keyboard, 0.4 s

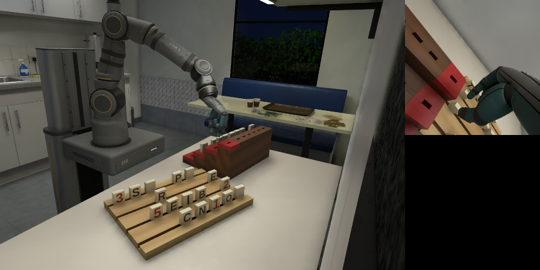R 53 265 812, -15 98 -14, 70 0 -72, 10, tips 13 23 104, 12 55 106, 5 37 62. Base. Camera 1274, 1 32 95, 100 -4 0

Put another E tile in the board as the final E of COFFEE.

> a55 f61 s42 k5 e3 j6
